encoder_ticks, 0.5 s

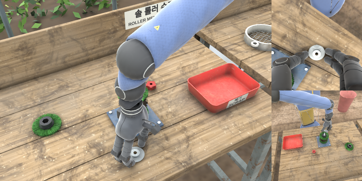R joints 117 18 -116 114 -64 15 82, 656 10 25, 0 0 -100, -20 98 0, 51, tips 0 -38 176, 15 36 178, -15 36 178. Torso joints 539. Base. Camera 245 347 746, 56 -49 -67, -68 -73 -4
3374,2252,723,3350,1320,2222,2986,51,0,-38,176,15,36,178,-15,36,178,539,0,0,2048

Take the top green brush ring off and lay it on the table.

3436,2296,756,3420,1329,2167,3020,51,0,-37,176,15,36,177,-15,36,177,540,0,0,2048
